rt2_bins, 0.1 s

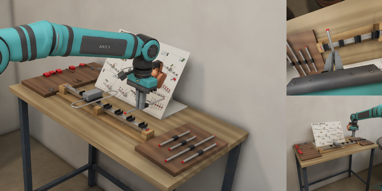R 589 301 119, 1 -1 -100, -57 82 -1, 6. Camera 337 -895 731, 19 89 -42, 98 -18 8

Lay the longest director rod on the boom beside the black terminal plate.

0 112 142 128 128 128 130 255
